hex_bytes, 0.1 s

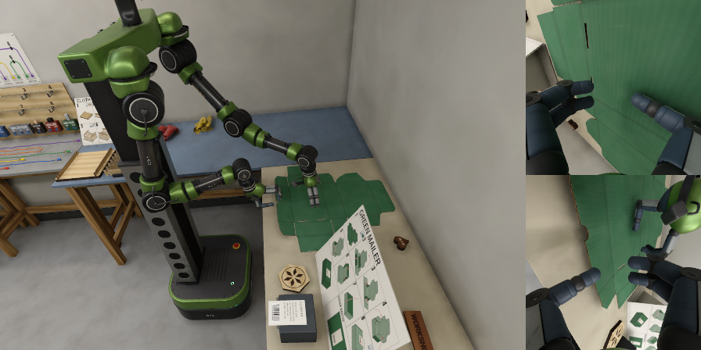R -26 928 934, 77 64 3, 64 -77 2, 34, tips 0 -25 128, 12 26 130, -12 26 130. L 138 971 935, 10 80 -59, 3 59 80, 46, tips 0 31 128, 12 -32 131, -12 -32 131. Base. Camera 992, -6 63 77, 100 10 0

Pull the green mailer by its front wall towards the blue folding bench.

7F97DE874800800800B4380080C7FE8007F07FA8007F07FA800800800800800800814800800800800800800800800800800800800
